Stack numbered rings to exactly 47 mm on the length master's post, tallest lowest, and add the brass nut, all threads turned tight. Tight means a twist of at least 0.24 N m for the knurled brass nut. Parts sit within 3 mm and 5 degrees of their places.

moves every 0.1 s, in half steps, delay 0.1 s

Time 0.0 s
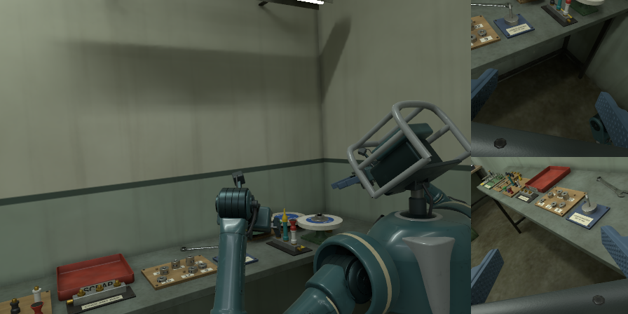C504 R585553557406533504510516598110e691586556 L506560464517549586597507477110e492602388

hold
R500496500 L500496500
R500488500e500488500 L500488500e500488500
R500478500e501476498 L500476500e500478500
R500466500e501466498 L500466500e500466500
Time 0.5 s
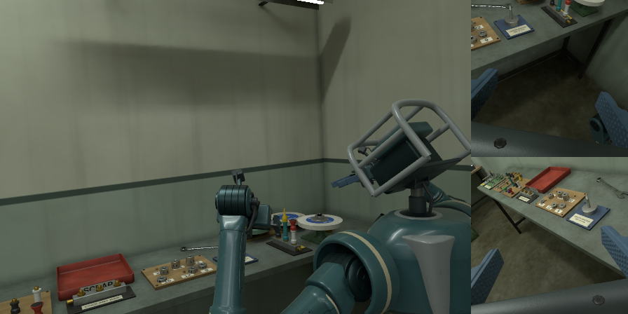C504 R585550557406533504510516598110e691583556 L506557464517549586597507477110e492599388

R500456500e497460501 L500458500e498458499
R500452500e493458503 L500452500e497452501
R500454500e496458502 L500454500e497454501
R500456500e499458502 L500458500e500458500
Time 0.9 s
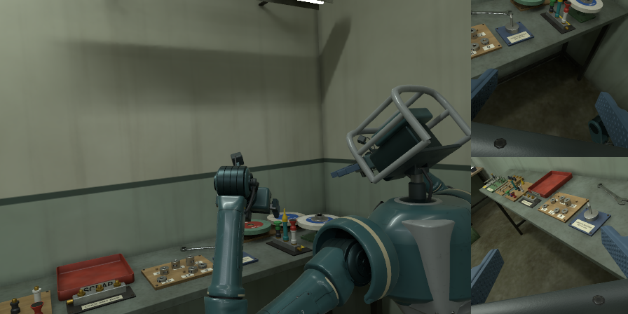C504 R585540557406533504510516598110e690574557 L506547464517549586597507477110e492589388

R500460500e501460498 L500460500e500460500
R500460500e501460498 L500460500e500460500
R500458500e500458500 L500458500e500458500
R500458500e500458500 L500458500e500458500
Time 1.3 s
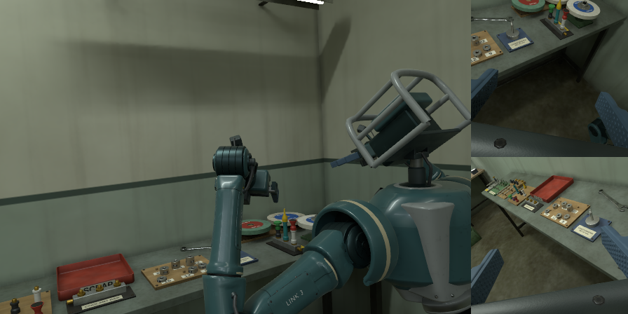C504 R585530557406533504510516598110e690565557 L506538464517549586597507477110e492580388

R500462500e503460499 L500462500e500462500
R500466500e501464498 L500466500e500466500
R500466500e500466500 L500466500e502468501
R500462500e500462500 L500462500e500462500
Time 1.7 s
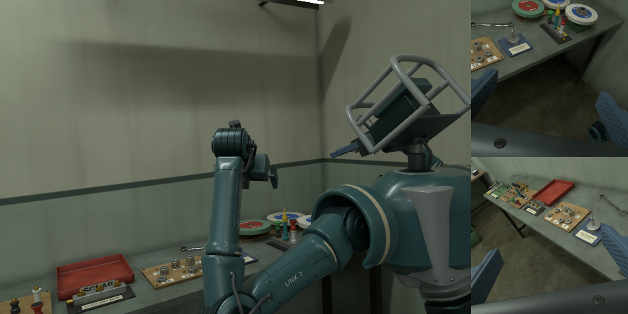C504 R585522557406533504510516598110e690556557 L506529464517549586597507477110e492572388

R500464500e501464498 L500464500e501464498
R500464500e500464500 L500464500e500464500
R500464500e500464500 L500464500e500464500
R500464500e500464500 L500464500e500464500
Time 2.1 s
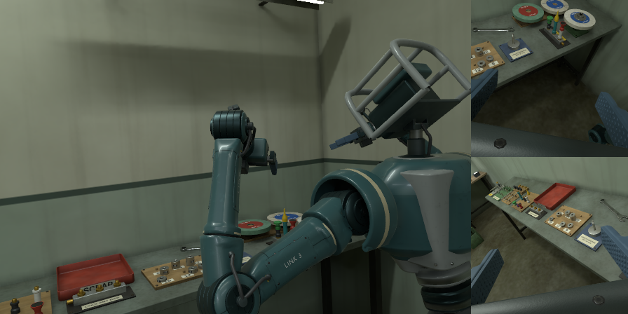C504 R585514557406533504510516598110e690548557 L506521464517549586597507477110e492564388

R500464500e500464500 L500464500e500464500
R500470500e504466498 L500470500e503470499
R500478500e508470495 L500480500e506480499
L500490500
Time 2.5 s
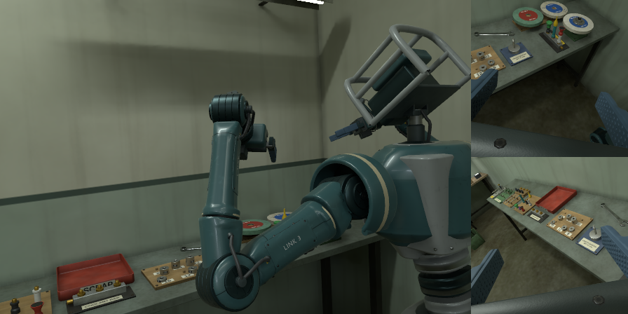C504 R585507557406533504510516598110e691541556 L506515464517549586597507477110e492557388

hold
hold
hold
hold
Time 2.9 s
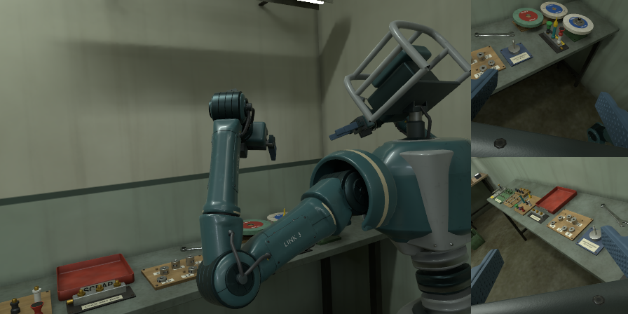C504 R585507557406533504510516598110e691540556 L506515464517549586597507477110e492557388

L500500500 E507501
E528502
E556504
E576506
E576506
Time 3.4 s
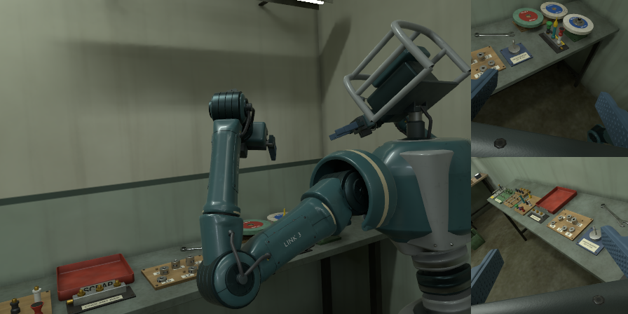C504 R585507557406533504510516598110e691540556 L506515464517549586597507477110e492557388

E554504
hold
hold
hold
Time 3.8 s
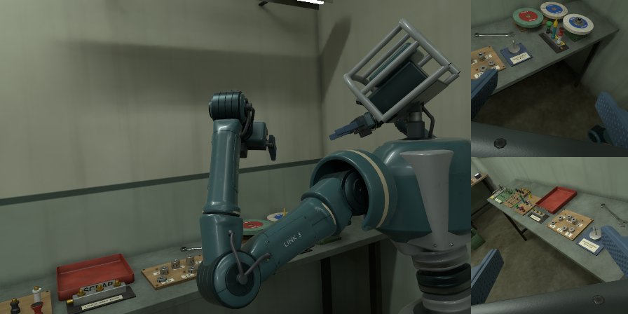C504 R585507557406533504510516598110e691540556 L506515464517549586597507477110e492557388

hold
hold
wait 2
B504502500
B513506500
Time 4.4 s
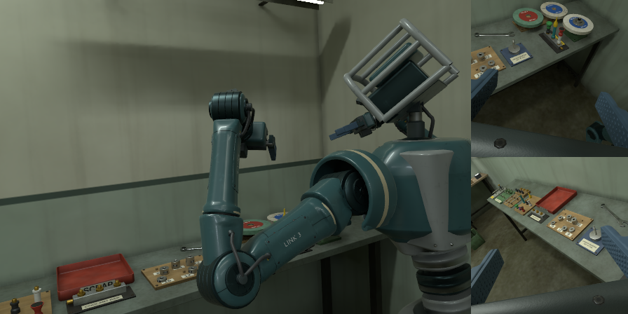C504 R585507557406533504510516598110e691540556 L506515464517549586597507477110e492557388

B525512500
B535517501
B543521501
B550525500
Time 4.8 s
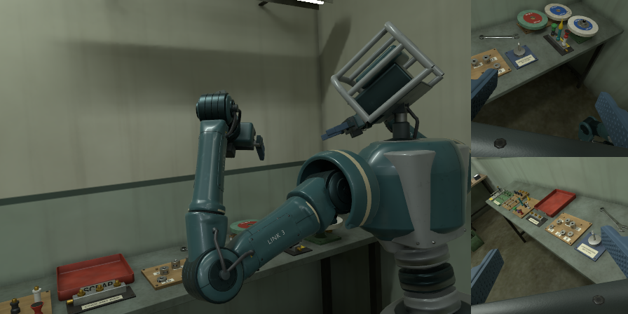C504 R573507564406533504510516598110e677540565 L494515471516549586597507477110e479557396

B554527500
B557528501
B557528501
B554526501
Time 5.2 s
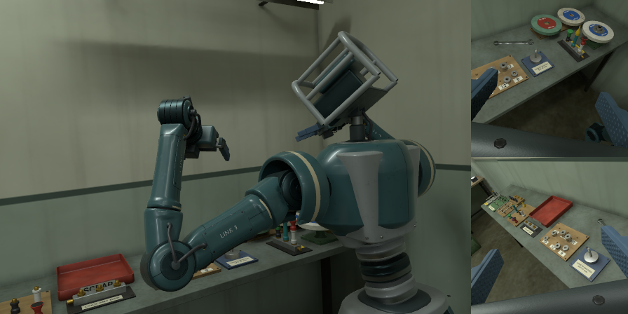C504 R550507579406533504510516598110e654540580 L471515485516549586597507478110e455557411

B550524501
B543521500
B536518500
B525512500
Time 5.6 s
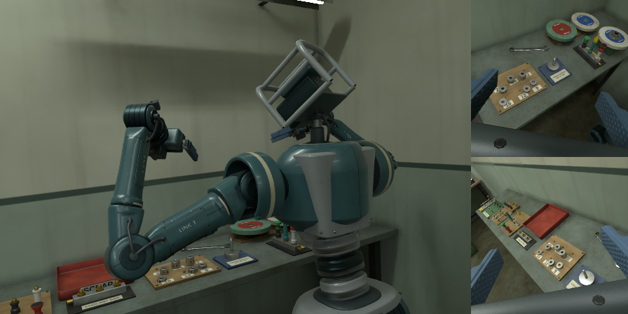C504 R530507592406533504510516598110e635540592 L451515498516549586597507478110e437557422

B515507500
hold
hold
hold
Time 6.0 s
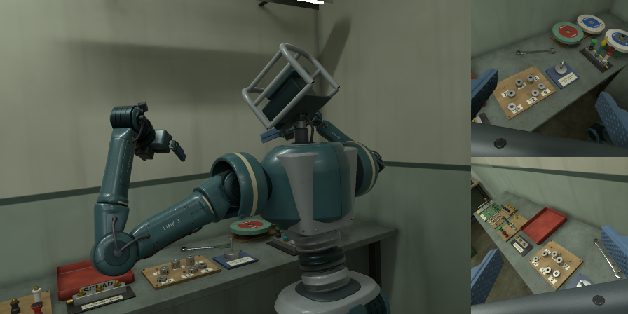C504 R524507595406533504510516598110e631540594 L446515501516549586597507478110e433557425

hold
hold
hold
hold
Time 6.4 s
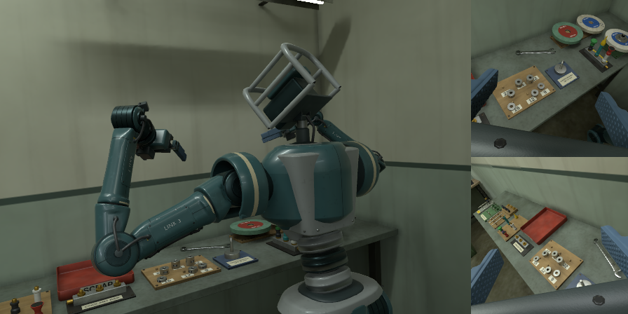C504 R525507595406533504510516598110e631540594 L446515501516549586597507478110e433557425

E496501
E477505
E447512
E419518
E406520
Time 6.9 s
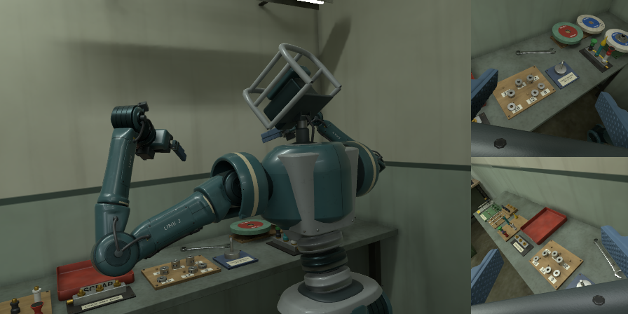C504 R525507595406533504510516598110e631540594 L446515501516549586597507478110e433557425

E415518
E443512
hold
hold
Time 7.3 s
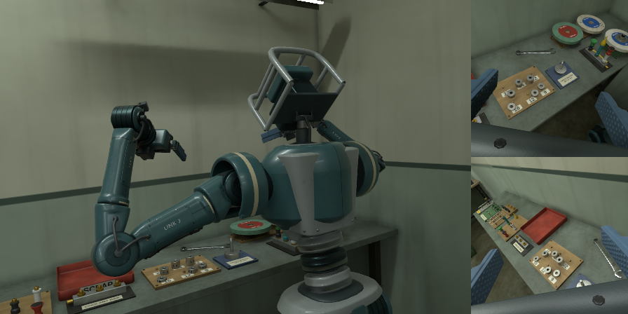C504 R525507595406533504510516598110e631540594 L446515501516549586597507478110e433557425

hold
hold
hold
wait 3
L496502503499498497500
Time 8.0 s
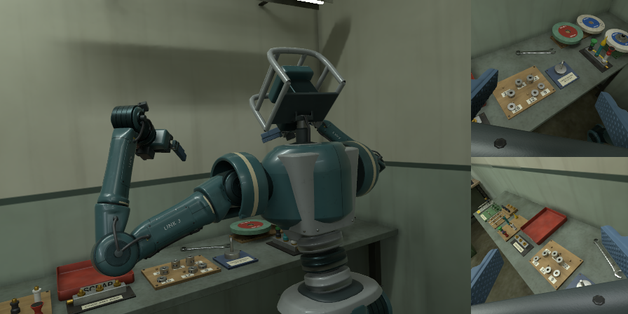C504 R525507595406533504510516598110e631540594 L446515501516549586597507478110e433557425

L492504507
L490506511498496495500e497504505
L487510514497494492500e496506509
L482512518496494489500e496506509
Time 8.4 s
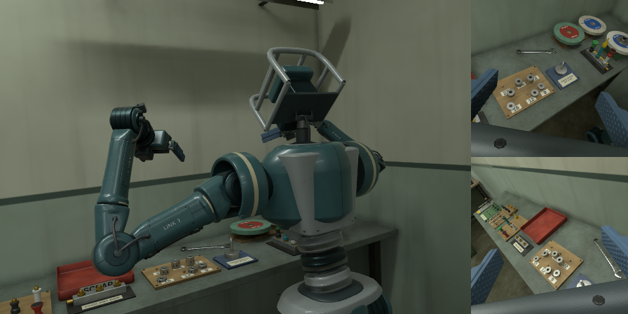C504 R525507595406533504510516598110e631540594 L444516503516550585598503481110e433557426

L481514522496492489500e495506511
L477518524494490488500e494506513
L475522528494490486500e494506513
L474524532494488486500e495508515
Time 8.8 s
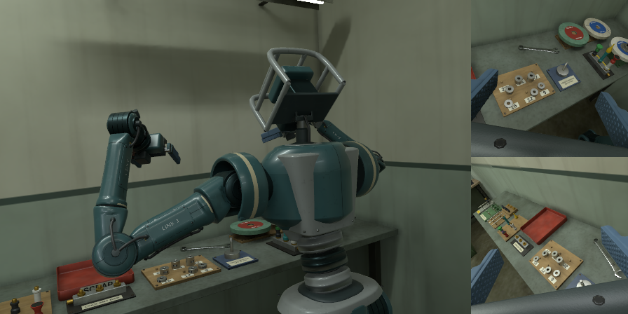C504 R525507595406533504510516598110e631541594 L439520508515552584599492487110e431559428

L474528536492486485500e493508519
L474532541490486484500e491508518
L473536542490486484500e491508518
L474540545490484484500e491510522
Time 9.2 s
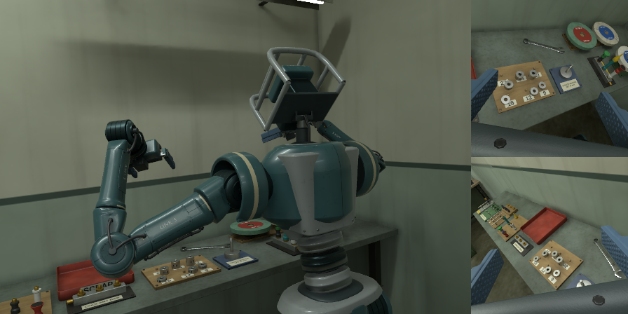C504 R525507595406533504510516598110e631540594 L433527517513556582598480499110e430560432

L476544546489484486500e491510522
L477548547486484487500e490508524
L479550548486484487500e491506529
L483552549486484489500e491506529
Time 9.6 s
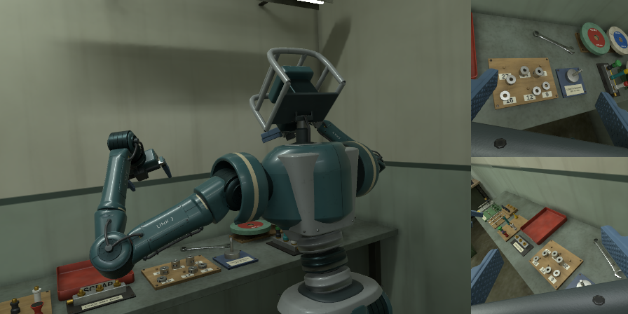C504 R525507595406533504510516598110e631540594 L428538527509562578594470513110e428562438

L485556550485484490500e490504526
L487558549486484493500e491504529
L492560549485484495500e491504529
L493560548485484495500e491500529
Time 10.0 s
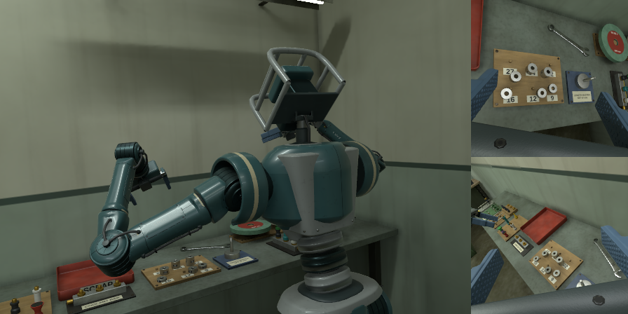C504 R525507595406533504510516598110e631540594 L425551538504571571590467528110e425562444

L494560544486484498500e491500529
L498558541487486500500e491498529
L499558539486486502500e491496529
L499556535487486505500e492494525
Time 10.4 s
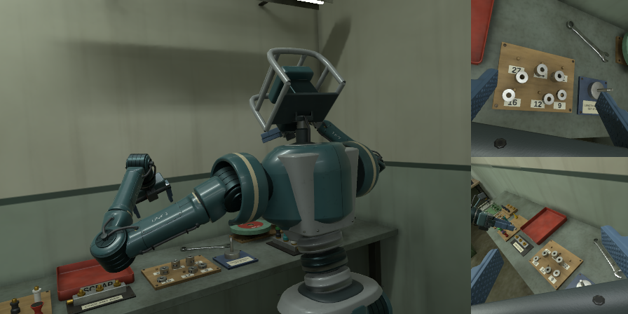C504 R525507595406533504510516598110e631541594 L425564548497578562586470541110e423562451

L500554531488488507500e492494525
L499552529489488508500e493494523
L499548524489488508500e493492523
L498546521491490509500e494490522
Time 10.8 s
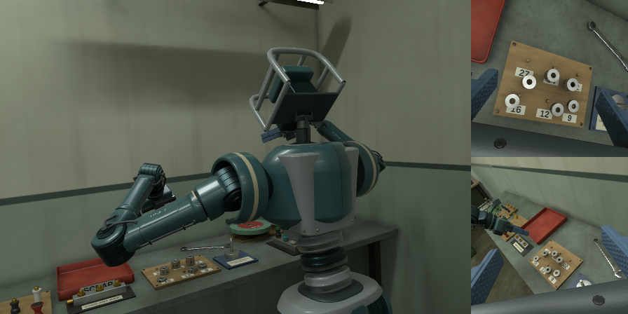C504 R525507595406533504510516598110e631540594 L425576554487583554583479552110e422560457

L498542519493492510500e495492520
L499538515493494510500e495492520
L498534513493494510500e494490517
L497530510495494511500e496492513
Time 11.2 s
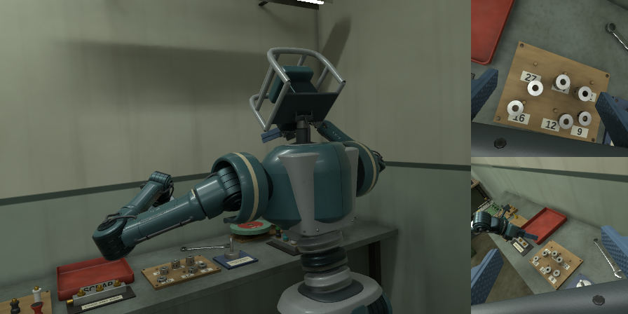C504 R525507595406533504510516598110e631541594 L424585558478584549582489557110e420559461

L497526507495494511500e496492513
L497524507496496509500e497490512
L497520507498496508500e497492510
L497516505498498508500e498496508
